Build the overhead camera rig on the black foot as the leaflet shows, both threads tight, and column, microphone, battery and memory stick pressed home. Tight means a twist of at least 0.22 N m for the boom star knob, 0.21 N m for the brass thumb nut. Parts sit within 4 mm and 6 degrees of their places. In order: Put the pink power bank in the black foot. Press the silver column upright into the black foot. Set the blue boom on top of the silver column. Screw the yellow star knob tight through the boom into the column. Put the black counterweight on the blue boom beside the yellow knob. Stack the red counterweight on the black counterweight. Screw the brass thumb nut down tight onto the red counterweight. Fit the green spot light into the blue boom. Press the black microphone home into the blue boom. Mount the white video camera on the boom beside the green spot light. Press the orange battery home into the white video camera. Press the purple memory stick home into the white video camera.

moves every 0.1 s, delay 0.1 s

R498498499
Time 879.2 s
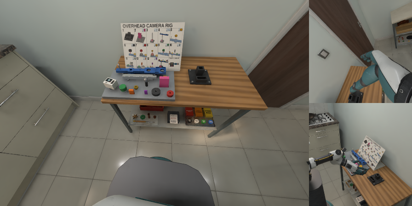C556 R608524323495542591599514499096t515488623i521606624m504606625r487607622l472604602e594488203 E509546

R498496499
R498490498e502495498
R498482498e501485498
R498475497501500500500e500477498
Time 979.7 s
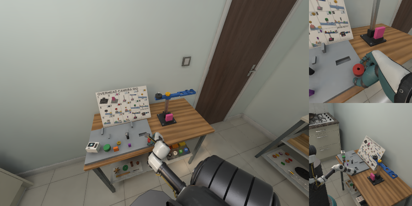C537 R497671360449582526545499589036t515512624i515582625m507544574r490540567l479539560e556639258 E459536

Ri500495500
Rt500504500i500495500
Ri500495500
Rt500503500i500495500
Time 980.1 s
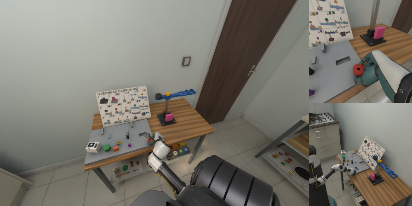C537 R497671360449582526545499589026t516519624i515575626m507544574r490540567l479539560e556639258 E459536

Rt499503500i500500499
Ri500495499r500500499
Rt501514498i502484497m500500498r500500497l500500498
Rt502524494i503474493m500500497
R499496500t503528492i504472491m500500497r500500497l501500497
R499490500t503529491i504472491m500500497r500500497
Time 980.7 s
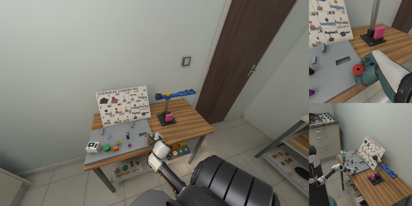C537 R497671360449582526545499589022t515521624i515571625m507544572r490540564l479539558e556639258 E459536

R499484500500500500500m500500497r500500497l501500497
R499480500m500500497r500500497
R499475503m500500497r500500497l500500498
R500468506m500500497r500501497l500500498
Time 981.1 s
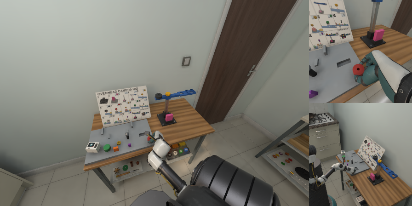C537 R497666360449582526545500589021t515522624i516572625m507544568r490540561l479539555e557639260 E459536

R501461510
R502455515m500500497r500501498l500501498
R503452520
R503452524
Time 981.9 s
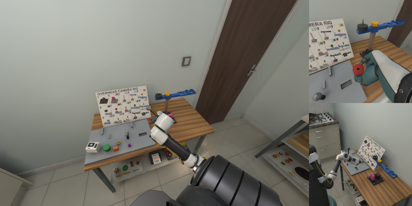C537 R500632375449582526545500589021t515522624i516572625m507545563r490542557l478541551e568628292 E459536

R507458533
R507458535501501500500
R507460535
R507462536
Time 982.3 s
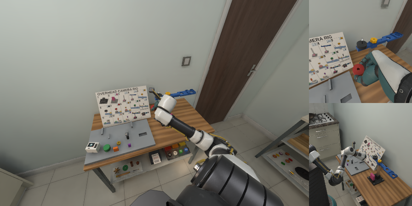C537 R503615390449582527546500589021t515522624i516572625m507545563r490543556l478542551e574611310 E459536

R509463537
R510466539500501500500
R511470538
R510478535
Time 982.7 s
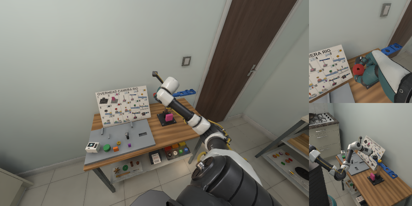C537 R507600406450582527546500589021t515522624i516572625m507545563r490543556l478542551e569603321 E459536

R509487529
R507500521
R505508512501501499500
R503512504
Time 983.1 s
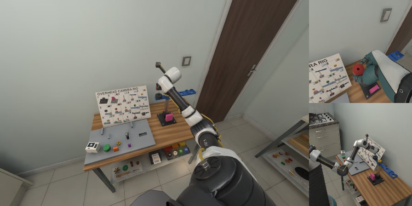C537 R511595419450582527546500589021t515522624i516572625m507545563r490543556l478542551e560602326 E459536

R500510500
hold
R499499498
hold
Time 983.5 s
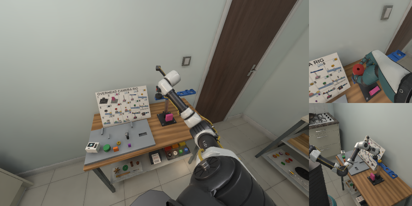C537 R512600421450582527547499588021t515522624i516572625m507545563r490543556l478542551e560604325 E459536

hold
hold
hold
R500496497t504528492
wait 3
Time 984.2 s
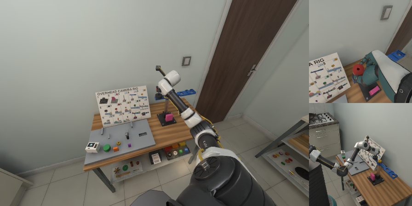C537 R512600420450582527547499588021t516522624i516572625m507545563r490543556l478542551e560603325 E459536

R500498499
R500500499
R501502499500500501500
R501503499
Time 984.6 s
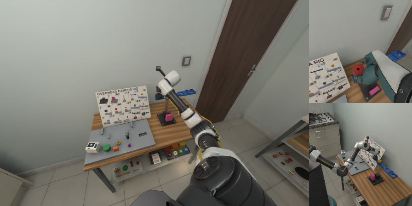C537 R512600420450582527547499588021t516522624i516572625m507545563r490543556l478542551e560604325 E459536

R501503499
R500504499
R499504498
R499503498
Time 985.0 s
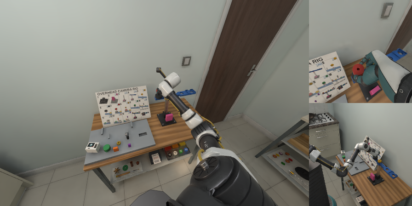C537 R512603421450582527547500588021t516522624i516572625m507545563r490543556l478542551e561604324 E459536

R500503498
R500503498
R500503498
R500503499
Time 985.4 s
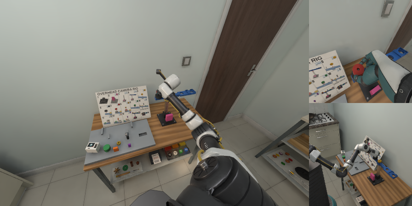C537 R512605420450582527547500588021t516522624i516572625m507545563r490543556l478542551e562605324 E459536

R500503499
R500503498
R500503498
R500503498
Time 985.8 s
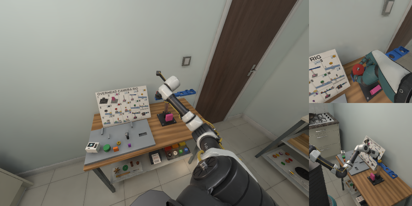C537 R512608420450582527547500588021t516522624i516572625m507545563r490543556l478542551e562606323 E459536

R500504499
R500504499
R500503498
R500502498
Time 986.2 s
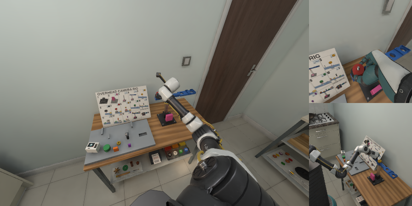C537 R512610421450582528547499588021t516522624i516572625m507545563r490543556l478542551e562607322 E459536

hold
R499498499
hold
hold
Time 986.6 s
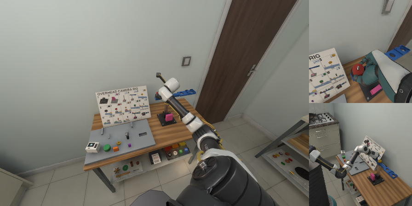C537 R512610421450582528547499588022t517522624i516571625m507545563r490543556l478542551e563607322 E459536

R500498499
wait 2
Rt501515497i501485497
Rt500501500i500499500
R499497499t500498500i500502500
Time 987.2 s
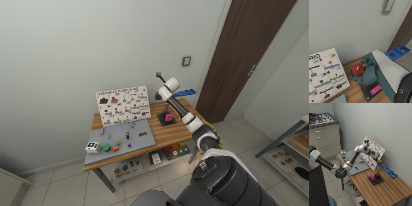C537 R512610421450582527547499588023t517521625i515572625m507545563r490543556l478542551e562607322 E459536

R499496499t500497500i500504500
R499490499t500491500i500509500m500499503r500499502l500499501
R499483498t499492500m500500506r500496504l501498505
R499479496500497499500t499496500i500504500m500500506r500499505l500499503
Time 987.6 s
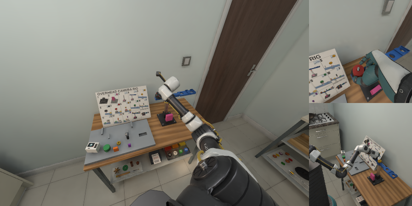C537 R512607421450582527547500588033t516514625i515579626m507544565r490542557l478541552e562606323 E459536

R497477494501494499500m500500506r500499503l501498503
R490477488502490498500m499499505r500500502l501498503
R484479481503487498500r500500502
R477483474504484497500m500500502r500500502
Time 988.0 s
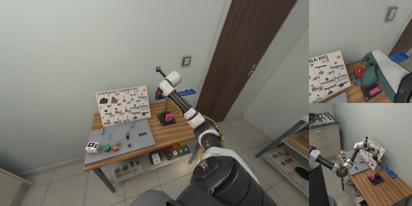C537 R509599417449583524538497593035t515512625i515581626m506544573r490541562l479539557e564602324 E459536

R472489470505483496500r500500502l500500502
R469495469505482496500r500500502
R468499469505482495500r500500502
R469503470505482494500r500500502l500501501
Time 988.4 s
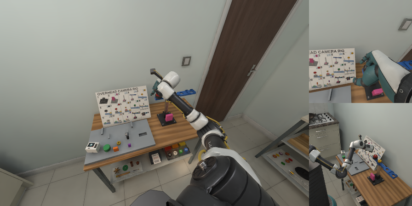C537 R498596405449584517513489598035t515512625i515581626m506544574r490541564l479538559e567602323 E459536

R468507470505482494500
R468510471504482493500
R469512472503482492500
R469514473503483492500
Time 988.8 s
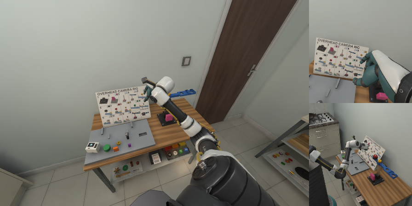C537 R485600393454588510486482597035t515512625i515581626m506544574r490541566l478539560e560610321 E459536

R469516473503483492500
R470517473503483492500
R471519473503483491500
R472520474503483491500
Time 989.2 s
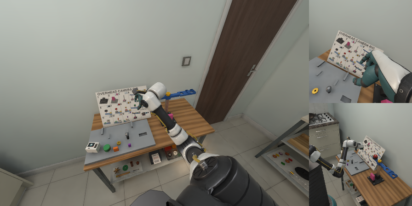C537 R473608381463593503460481590035t515512625i515581626m506544574r490541566l478539560e544620316 E459536

R472522475504483492500
R473524476505482492500
R474525476505482492500
R475525477505483493500
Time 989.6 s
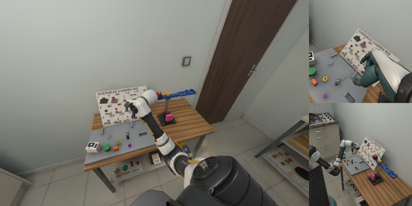C537 R462618371474597501437482575035t515512625i515581626m506544574r490541566l478539560e528628307 E459536

R475527477505483493500
R476529478504483493500
R477531479503482492500
R478533481502482492500
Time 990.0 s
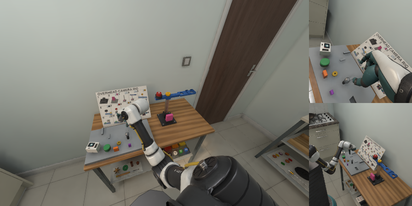C537 R452631363484599502418485556035t515512625i515581626m506544574r490541566l478539560e515632296 E459536

R480534482501482493500
R482536484501482494500
R485536486501482494500
R488534489500483495500
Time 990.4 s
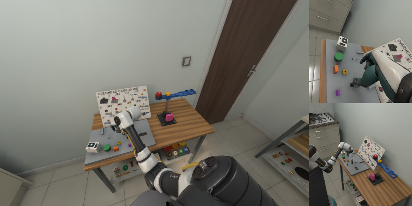C537 R445646356494600501405494532035t515512625i515581626m506544574r490541566l478539560e508633289 E459536

R491530492500485496500
R495525495500488498500
R497520496500491498500
R499516498500494499500
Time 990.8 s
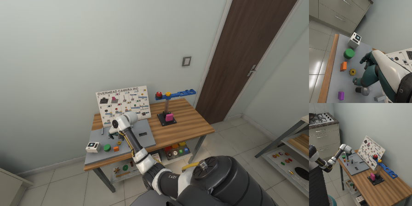C537 R442659353499600500401499512035t515512625i515581626m506544574r490541566l478539560e506633288 E459536

R499512498500496499500
R500507499
hold
hold
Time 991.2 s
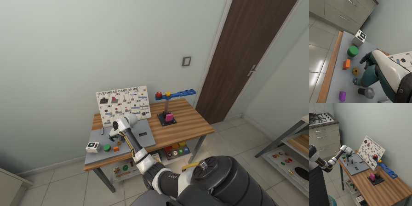C537 R441664353500600500400501507035t515512625i515581626m506544574r490541566l478539560e506633289 E459536

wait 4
R500499499
hold
hold
R500498499
R500499499t500505500i500495500
R500506500501499500500
R500514500i500495500
R500516500t500506499i500494499
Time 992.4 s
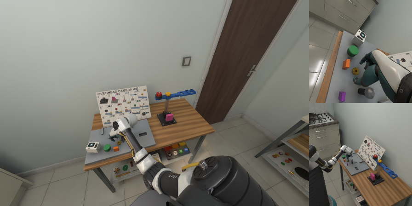C537 R441665353500600500400500507030t516515625i515577626m506544574r490541566l478539560e506633289 E459536

R500512499500500501500t501522495i502479495m500500498r500500498l501500498
R500506499t499500500i499501500m500500501r500499500l501500500
Rt499494501i499508501m500500501r500500501
Rt499490502i499510502r500500501l500500501
